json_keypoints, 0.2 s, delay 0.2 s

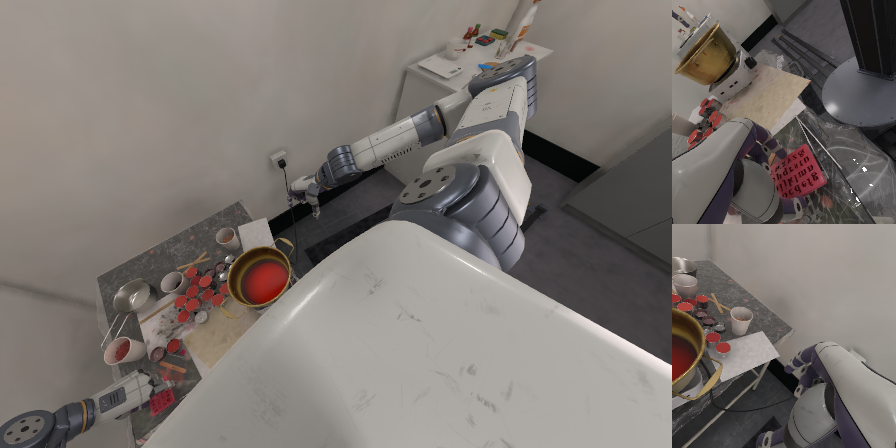R 414 -315 201, -2 25 -97, 100 9 0, 55, tips 15 0 124, 15 94 125, 6 44 74, -10 40 66, -21 39 59. L 424 279 28, 0 0 -100, 28 96 0, 33, tips 15 -13 124, 15 -77 125, 6 -45 66, -10 -41 58, -22 -41 53. Base. Camera 91 -55 764, 32 -42 -85, -80 -60 0
{"right": {"points": [416.7, -345.4, 317.4, 376.7, -318.3, 201.4, 451.1, -311.7, 201.3], "thumb": [15.2, -0.5, 124.4], "index": [15.2, 94.4, 125.2], "middle": [6.1, 43.9, 73.8], "ring": [-9.8, 40.1, 65.6], "little": [-21.1, 38.8, 59.2]}, "left": {"points": [423.6, 279.8, 148.4, 431.0, 304.8, 28.3, 416.4, 254.1, 28.4], "thumb": [15.3, -13.0, 124.5], "index": [15.1, -77.0, 125.0], "middle": [6.3, -44.7, 65.9], "ring": [-10.0, -41.5, 58.4], "little": [-21.9, -41.1, 53.1]}, "base": [0.0, 0.0, 0.000]}

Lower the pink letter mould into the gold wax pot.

{"right": {"points": [416.7, -345.5, 317.3, 376.7, -318.4, 201.3, 451.2, -311.8, 201.2], "index": [15.2, 94.3, 125.3], "middle": [6.1, 44.0, 73.9], "ring": [-9.9, 40.1, 65.2], "little": [-21.0, 39.3, 58.5]}, "left": {"points": [423.3, 280.1, 162.5, 428.6, 298.0, 42.4, 418.0, 261.4, 42.5], "thumb": [15.8, -19.6, 124.3], "index": [15.5, -72.3, 124.7], "middle": [6.3, -44.8, 65.9], "ring": [-10.0, -41.6, 58.2], "little": [-21.4, -40.3, 53.8]}, "base": [0.0, -0.1, 0.000]}
